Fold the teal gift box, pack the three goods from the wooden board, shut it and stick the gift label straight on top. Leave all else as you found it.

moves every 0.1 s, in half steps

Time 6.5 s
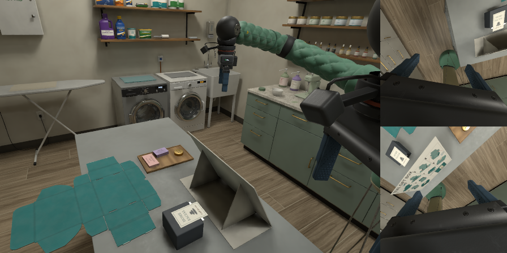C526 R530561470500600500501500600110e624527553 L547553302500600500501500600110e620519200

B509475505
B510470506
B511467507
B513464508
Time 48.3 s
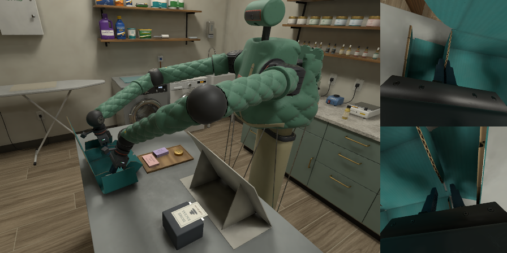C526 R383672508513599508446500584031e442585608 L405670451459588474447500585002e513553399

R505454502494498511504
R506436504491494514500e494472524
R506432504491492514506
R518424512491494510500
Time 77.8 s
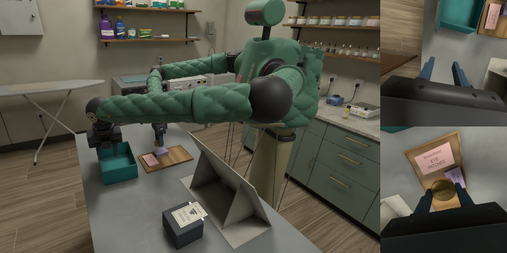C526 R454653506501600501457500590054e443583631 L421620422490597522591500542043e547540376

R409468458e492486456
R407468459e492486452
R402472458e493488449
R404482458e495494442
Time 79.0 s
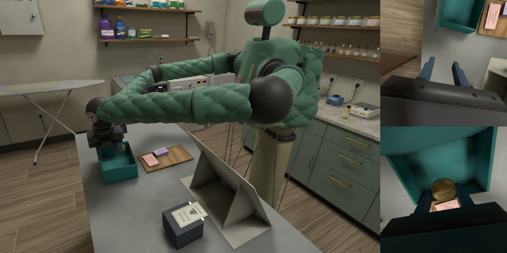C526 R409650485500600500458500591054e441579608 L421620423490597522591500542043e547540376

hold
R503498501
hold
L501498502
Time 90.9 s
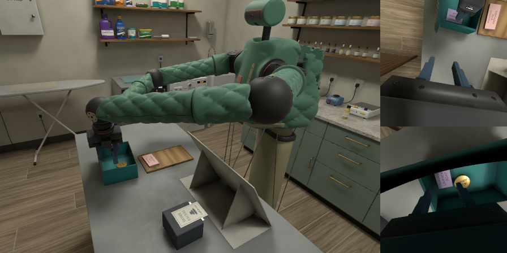C526 R409654468500600500459500591059e443581591 L421620423490597522591500542043e547540376

R550476534499532498500
R561496541499536498500
R567502545500538500500
R571508545500538500500e501520536
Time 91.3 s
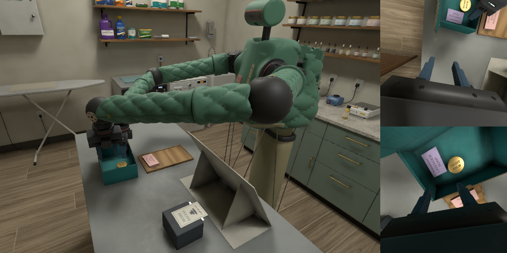C526 R420651476500600500482500598062e442582601 L421620423490597522591500542043e547540376

R572510547499540498504e501518536
R570508548499538498500
R569510546502538499500
R562510545502538499500
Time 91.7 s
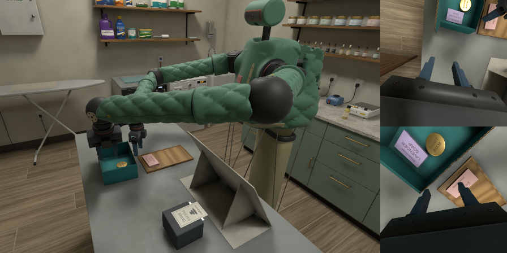C526 R435654485500600500510500599066e442585611 L421620423490597522591500542043e547540376

R552512540499538498504
R536510531499538498500
R521506522500538500500e504514509
R511506517500538500500
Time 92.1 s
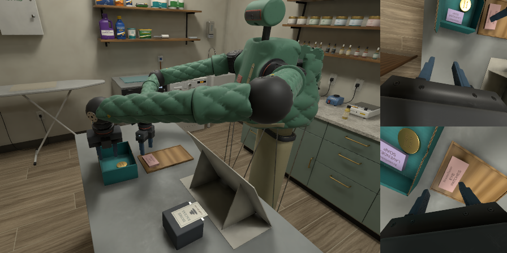C526 R443656491500600499537501593070e443589618 L421620423490597522591500542043e547541376

R508506516500538500503
R508508516500538500500
R504508516500540500500
R502510516500538500500
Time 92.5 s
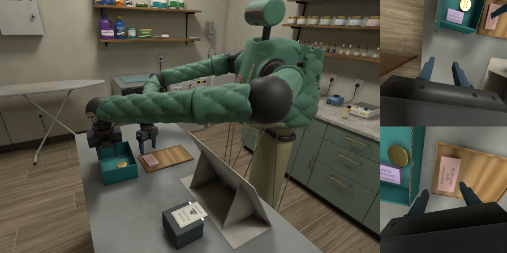C526 R444658494500600500562501579073e444592620 L421620423490597522591500542043e547541376

R502510516500538500504e504516500
R503508514500540500500e504514500
R502506512500536500500
R504504509500522500500
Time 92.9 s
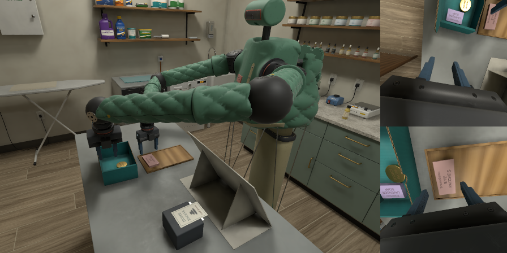C526 R444661496500600500579500561077e445594623 L420620423490597522591500542043e547540376

hold
hold
hold
R503522501500502500497
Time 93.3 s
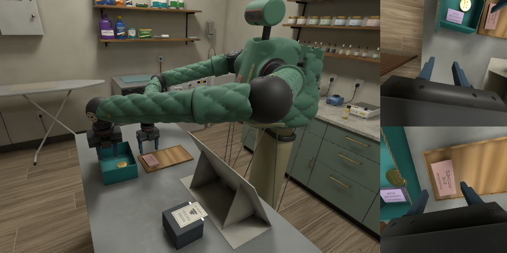C526 R444661497500600500583500556077e445595623 L421620423490597522591500542043e547540376

R505548502500504500496
R506558504
R501550504498502501500e506524489
R501540504e506522489
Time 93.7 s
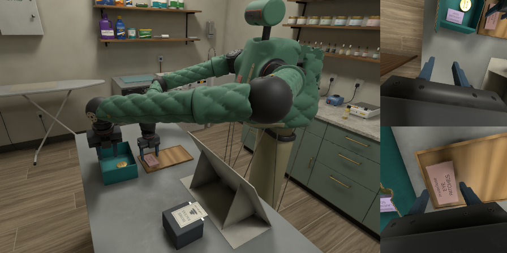C526 R444673497500600500584500554073e447600623 L420620423490597522591500542043e547540376

R501532502e506520487 L503496503
R503518501500500500500
hold
hold
R501496504500500500475
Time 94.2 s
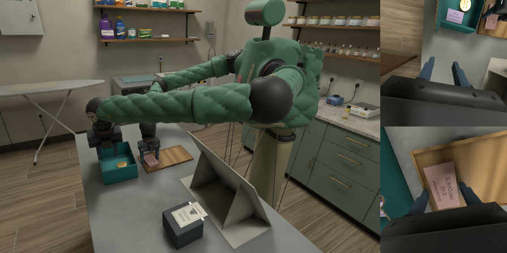C526 R445677497500600500584500554073e447602622 L421620422490597522591500542043e547541376

hold
hold
R501498502
R501492502
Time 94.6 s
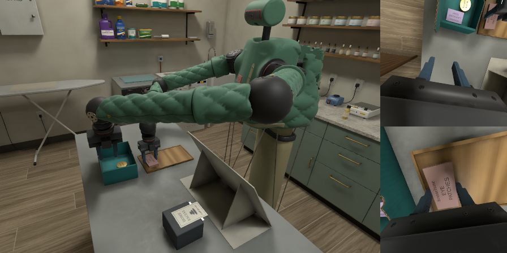C526 R445677497500600500584500554056e447602622 L421620423490597522591500542043e547541376

R501464502
R501434502
R498420505500496500490
R495424508500488500500e489462498
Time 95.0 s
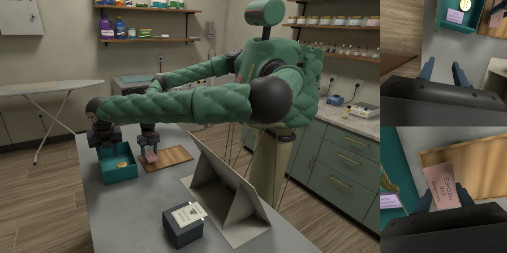C526 R444666497500600500584500555056e446598623 L421620423490597522591500542043e547541376

R491440510500476500500e489464500
R487452511500468500500e491470499
R484464513500464500500e494478500
R478464511500462500500e494476500
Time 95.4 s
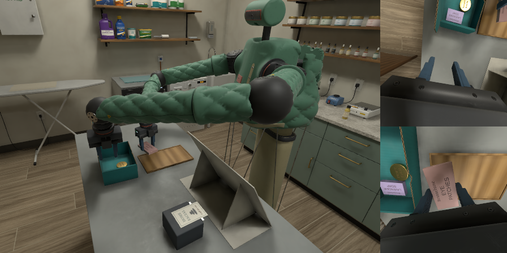C526 R441656499500600500570500571056e444590625 L421620423490597522591500542043e547541376

R474472510500462500500e495480498
R466474507500462500500e495482493
R461480504500460500500e496484489
R458486501500460500500e496488484
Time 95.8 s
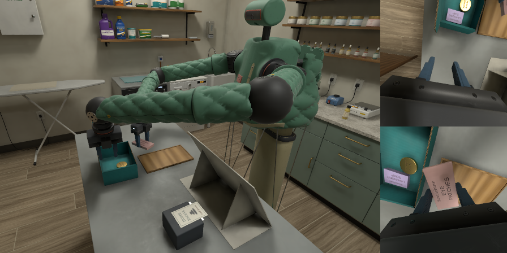C526 R435651500500600500548500588056e443585626 L421620423490597522591500542043e547540376

R452492499500462500500e496490484
R447492497500462500500
R445494496500462500500
R443496496498462501500
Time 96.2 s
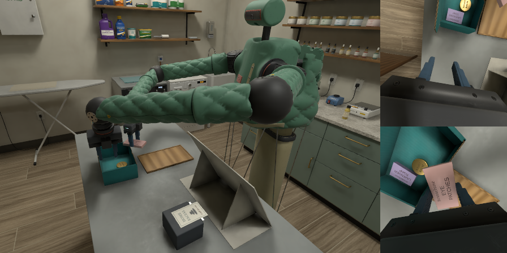C526 R424650499501600500522500598056e442583624 L421620423490597522591500542043e547541376

R443496496498462501500
R443496496501462502500
R445494496501462502500
R445494496500462500500e496492463
